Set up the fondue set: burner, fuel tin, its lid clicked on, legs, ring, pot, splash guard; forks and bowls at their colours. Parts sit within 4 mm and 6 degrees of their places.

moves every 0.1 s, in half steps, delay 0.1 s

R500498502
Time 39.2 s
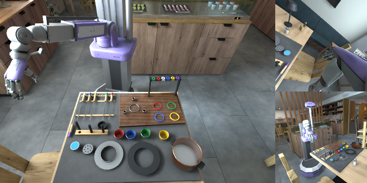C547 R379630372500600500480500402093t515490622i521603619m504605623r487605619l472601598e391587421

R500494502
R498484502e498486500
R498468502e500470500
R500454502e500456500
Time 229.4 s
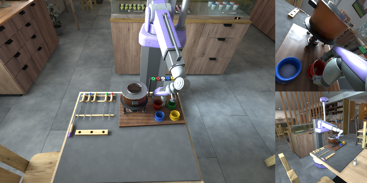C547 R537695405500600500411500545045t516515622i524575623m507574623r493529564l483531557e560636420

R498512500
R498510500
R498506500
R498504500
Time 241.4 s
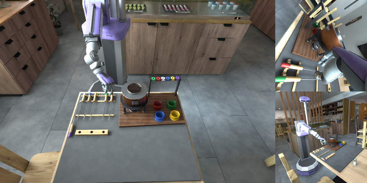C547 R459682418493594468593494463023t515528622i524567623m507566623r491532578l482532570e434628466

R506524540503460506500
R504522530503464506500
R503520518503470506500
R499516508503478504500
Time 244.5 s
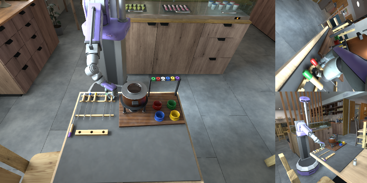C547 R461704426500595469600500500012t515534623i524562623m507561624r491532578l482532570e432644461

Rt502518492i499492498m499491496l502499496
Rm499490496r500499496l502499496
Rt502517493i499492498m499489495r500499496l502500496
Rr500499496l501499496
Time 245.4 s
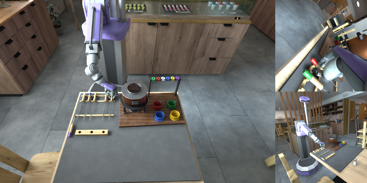C547 R461704426500595469600500500009t515536622i524560622m506560623r492529570l484529562e432644461

hold
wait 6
R500488502
R500476502
R498460502
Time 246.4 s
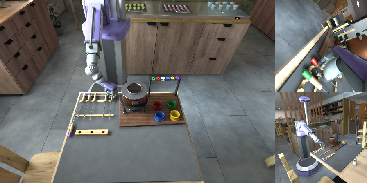C547 R461702426500595469600500500009t515536622i524560622m506560623r492529571l484529562e432642461

R498452500
R498460500
R498476500
R498490500
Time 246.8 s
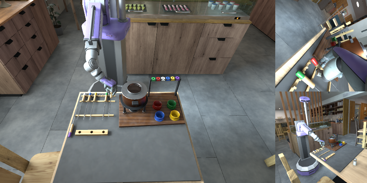C547 R461694426500595469600500500009t515536622i524560622m506560623r492529571l484529562e432636462

hold
hold
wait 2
R500484502502504498500
R502470502505506493500
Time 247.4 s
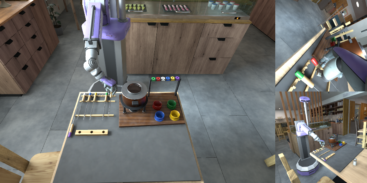C547 R461694426500595469600500500009t515536622i524560622m506560623r492529571l484529562e432635462

R506450501508510489500
R512434496510514484500
R518414487515516480500
R525402478519516475500
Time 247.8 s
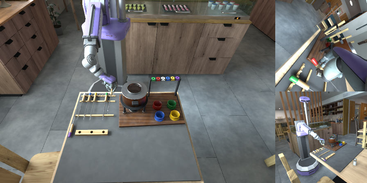C547 R463683426506597475599492491009t515536622i524560622m506560623r492529571l484529562e431627461

R530396469520516473500
R535398462522514474500
R540402458525510476500
R546404455527506476500
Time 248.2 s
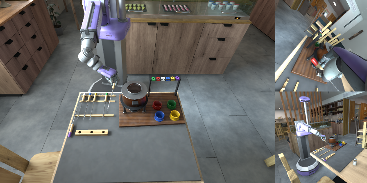C547 R471662420521597489595477478009t516536622i524560622m506560623r492529571l484529562e432614451

R550408454529504476500
R552410454531502477500
R558414457534500481500
R563418460534496483500
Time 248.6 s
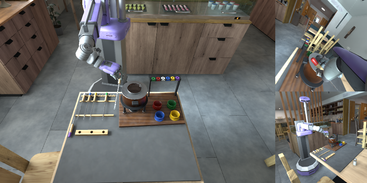C547 R482643411535593508590469470009t516536622i524560622m506560623r492529571l484529562e437603435

R568420466534494485500
R569424474536492486500
R573430485537490488500
R576438495535488491500
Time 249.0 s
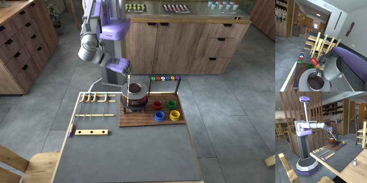C547 R497627405542584534589469466009t516536622i524560622m506560623r492529571l484529562e448595418

R576444507536486495500
R573454517536484497500
R571462528536484499500
R568470536535482501500
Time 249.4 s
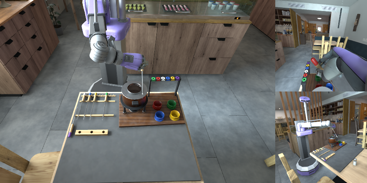C547 R512616408539571558592475469009t516536622i524560622m506560623r492529571l484529562e463591409

R565478545535482505500
R562484549533482507500
R558492550533482507500
R552498551533482507500
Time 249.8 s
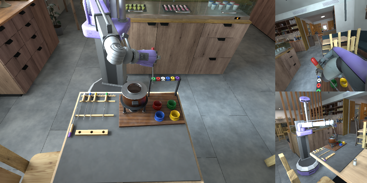C547 R526612418528556578596486476009t516536622i524560622m506560623r492529571l484529562e479592407

R545506546529482508500
R538508539524484509500
R526510526517490508500
R519508517513494506500
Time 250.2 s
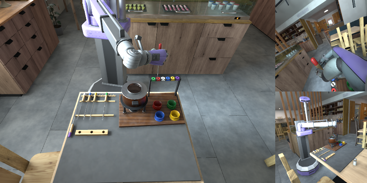C547 R535613427515540590599496486009t516536622i524560622m506560623r492529571l484529562e491597407

R509504509509496503500
R505502505
hold
R498498502500500500500
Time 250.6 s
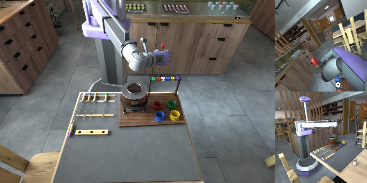C547 R537614428512536593599499488009t516536622i524560622m506560623r492529571l484529562e493599407

hold
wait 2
R500502502502500500500
R503506504504498499500
R503504504
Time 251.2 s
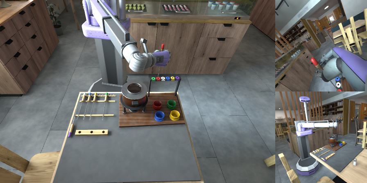C547 R537615428511534593599499489009t516536622i524560622m506560623r492529571l484529562e493601407

R500500502
R498498502
hold
R498498502
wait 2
R498498502
hold
R499500504
R499504504
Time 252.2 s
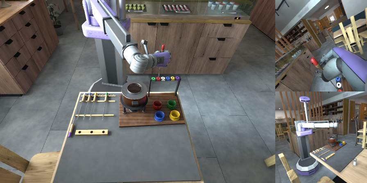C547 R537615428511534593599499489009t516536622i524560622m506560623r492529571l484529562e494601407

R498508502
R498510500
R498518500
R498530502
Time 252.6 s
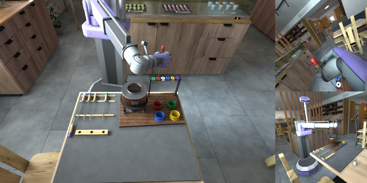C547 R537618428511534593599499489009t516536622i524560622m506560623r492529571l484529562e494604407

R498558502500502500500
R498582502
R496600501
R498604500
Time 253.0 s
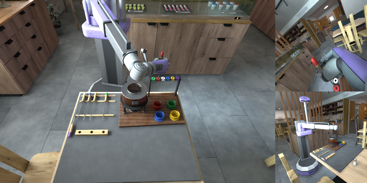C547 R537631428512534593599499488009t516536622i524560622m506560623r492529571l484529562e494618407

R498596502
R498582502
R498556502
R498534502
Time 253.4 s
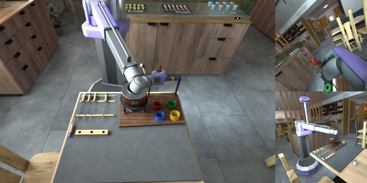C547 R537651428511533594599499488009t516536622i524560622m506560623r492529571l484529562e494633406

R498512502
hold
hold
Rt501513495i499495499m500493497l500500502
R498498502t500504499i500498500m500497499r500500499l500500501
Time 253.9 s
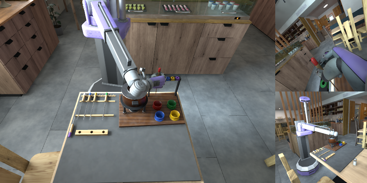C547 R537654428511534593599499488009t516536622i524560622m506560623r492529571l484529562e494635406

Rt500499500i500500499m500501500r500500501l501500500
Ri500501500r500500501l501500500
Rm500501500r500500499
Rt500500499i500503500m500501500r500500499
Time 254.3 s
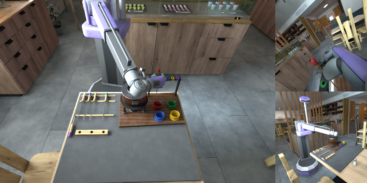C547 R537654428511534593599499488013t515533622i524561623m507561623r492529572l484529562e494635406

Rt500497500i500504500m500503500
Rt500493500i500507500m500506500r500500502l500501502
Rt500494500i500505500r499501503l499501504
hold
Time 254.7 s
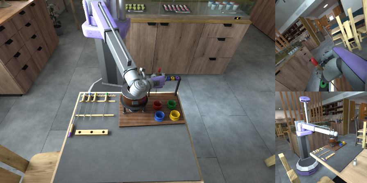C547 R537654428511534593599499488022t515529622i524567623m507566623r492529572l484529563e494635406

Rr499501503l499502505
Rr500501503l500502505
Rr500501503l500502504
hold
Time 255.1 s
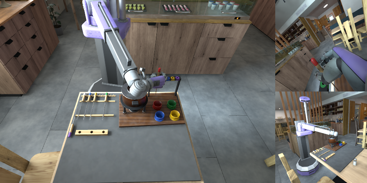C547 R537654428511534593599499488026t515527622i524568623m507568623r491531577l482531568e494635406

Rl500501502
hold
hold
R496492488
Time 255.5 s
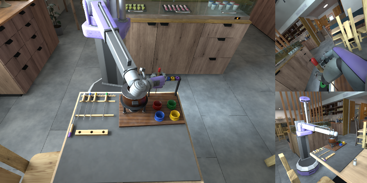C547 R537654428511534593599499488026t515527622i524568623m507568623r491531578l482532570e494635406

R494486477
R494478471496502499500
R490470473490504498500
R479458481479510493500
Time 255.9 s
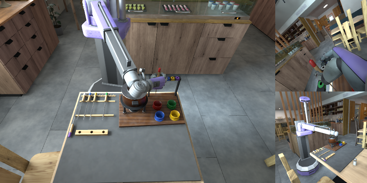C547 R536651424512536593599498487026t515527622i524568623m507568623r491531578l482532570e492630402

R467452493470514490500
R451458499468516491500
R439470499468518491500
R429482498467518493500
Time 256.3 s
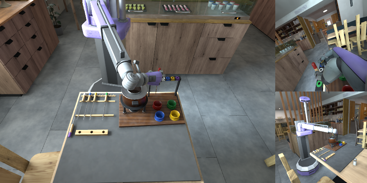C547 R529643421524552582597489479026t515527622i524568623m507568623r491531578l482532570e479619408

R423492501465518493500
R419500502465518495500
R417506502465518497500
R418512506465516499500
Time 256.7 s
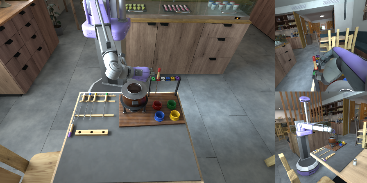C547 R514643420537569563593478470026t515527622i524568623m507568623r491531578l482532570e461614420

R414518509464514501500
R410524509464514505500
R410528509465514507500
R409532512463512510500
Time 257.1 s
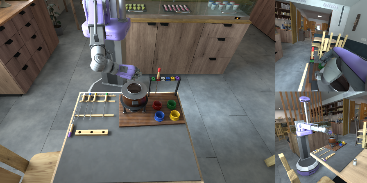C547 R497648420541582539590471466026t515527622i524568623m507568623r491531578l482532570e445613433

R407536514463508512500
R403540514464506514500
R401544517466506515500
R402548519468504517500
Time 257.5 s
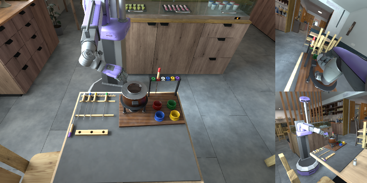C547 R477656421536592513590469468026t515527622i524568623m507568623r491531578l482532570e430616446

R406552518470500519500
R406554518471498521500
R406556518475496522500
R406556518477494522500
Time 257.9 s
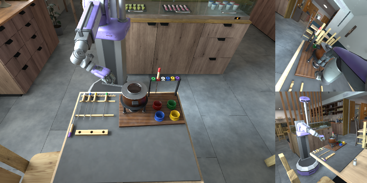C547 R457668424525597493593474474026t515527622i524568623m507568623r491531578l482532570e418622456

R406558518479492523500
R408560518481490521500
R407562516485488520500
R409562514487486520500
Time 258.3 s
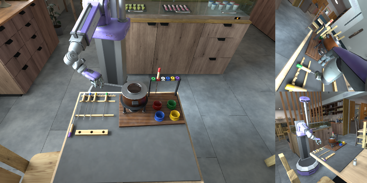C547 R437680426512597479597484483026t515527622i524568623m507568623r491531578l482532570e407629462

R408562510487486520500
R420554506489486518500
R431544500492486513500
R447532494496488511500
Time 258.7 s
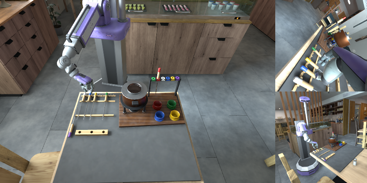C547 R420692428502596471600496494026t515527622i524568623m507568623r491531578l482532570e396636462

R460522490497490509500
R476512491497494505500
R489504496
R496500499
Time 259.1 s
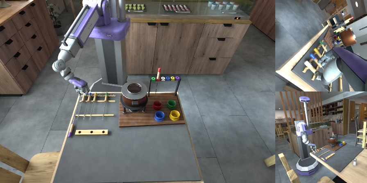C547 R412697426500595468600500500026t515527622i524568623m507568623r491531578l482532570e392639460

hold
hold
hold
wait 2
R500512500500498502500
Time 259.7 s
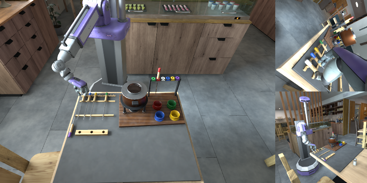C547 R412697425500595468600500500026t515527622i524568623m507568623r491531578l482532570e392639460

R502526500
R502532502
R500526502
R498520502
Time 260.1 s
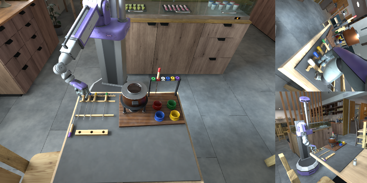C547 R412702425500595469600501500026t515527622i524568623m507568623r491531578l482532570e393643459

R498514500
R500508500
hold
hold
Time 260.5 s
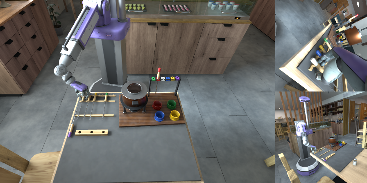C547 R412705425500595469600501500026t515527622i524568623m507568623r491531578l482532570e393645459

hold
R498498502t500503500i500498500m500496499
Rt500504500i500496500m500494499
Rt500504500m500494500
Rt500504500i500496500m500496500
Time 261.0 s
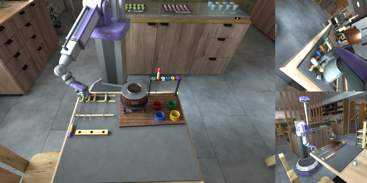C547 R412705425500595469600501500018t515531622i524565623m507563623r491531578l482532570e392645459

Rt500504500i500496500m500496500
Ri500496499m500495500
Rt500504500i500496499
Rt500499500m500501500
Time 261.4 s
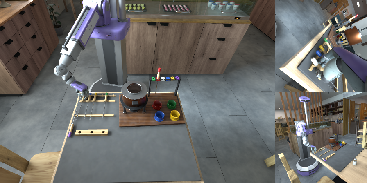C547 R412705425500595469600501500012t515533622i524560622m507559623r491531578l482532570e392645459

Ri500499500
Rt500504499i499503501m499496499
Rt501512497i499500500m499492498r500499497l501500498
Rt501518494i499496499m499489496r500499496l501499496
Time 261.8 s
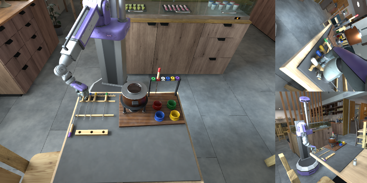C547 R412705425499595469600501500011t515534622i523561623m506559623r491531578l482532570e392645459

Rt502519492i499494498m499489495r500499496l502499496
Ri499495499m499488495r500499496l502499496
Rr500499496l501500496
Rr500499496l501499496
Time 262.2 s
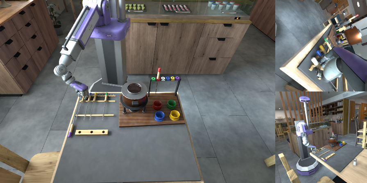C547 R412705425500595469600501501009t515535622i523559622m505558623r492530574l484531564e392645459

Rt501518493r500499496l501499496
Rm500489495r500499496l501499501
Rm500491496
hold
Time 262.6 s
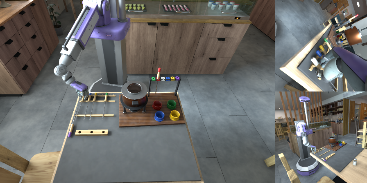C547 R412705425500595469600501501009t515535622i523559622m506558623r492529571l484530562e392645459

hold
Rt502518493
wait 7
R502498500
hold
hold
